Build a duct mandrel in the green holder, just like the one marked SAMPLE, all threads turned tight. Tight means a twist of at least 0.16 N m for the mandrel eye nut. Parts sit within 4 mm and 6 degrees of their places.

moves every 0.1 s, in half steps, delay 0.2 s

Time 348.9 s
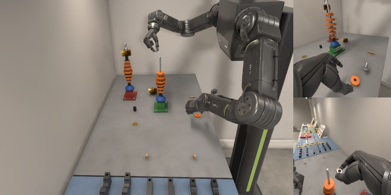C529 R508578519533582453419500442004t514528604i513550605m505538552r491536547l482535543e564570600 L557649477532582548583500444037t513495605i513427606m505464562r491466555l482467550e576584375

Rt501505499i501494499m500499501l500500501
Rm500499502r500499501
R505498497i500494498m500499503r500499502l501499502 L504500503t500499500i500502500
R512498484 L511512512t500497500i500504500
R519500472 L517526523
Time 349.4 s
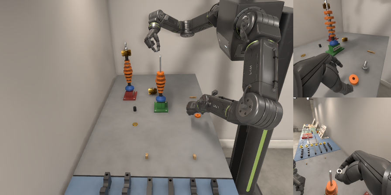C529 R509577518533582453419499441005t514527605i513551606m505538553r491536547l481535543e564570599 L557650477532582548583500444037t513495605i513427606m505464562r491466555l482467550e577585376

R524502464 L523538529t500497500i500504500
R525506463 L523544529t500497500i500503500
R520510473 L519542522t500497500
R512512484 L513536516t500497500
R505512493 L508524510i500504500
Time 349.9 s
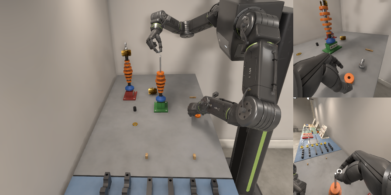C529 R512578513533582453419499441004t514527605i513551606m505537555r491535549l482534545e563571598 L560655481532582548583500444031t513491605i513432606m505464562r491466555l482467550e579590380

R504510498 Lt500493499i500509499m500500498r500500498l500500498
R502508499 L503504501t500499500i500501500m500500501r501500500l500501500
R503508501 Li500497500m500500501r500500501
L502500499l500500501
hold
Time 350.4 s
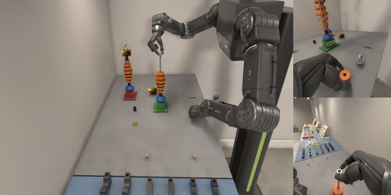C529 R513580511533582453419499441004t514527605i513551606m505537555r491535549l482534545e563573597 L562660483532582548583500444022t513486604i513438605m505464561r492466554l482467549e580593382

R502500499
hold
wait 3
Rt500506498m500500501r500500501 L501500502
hold
hold
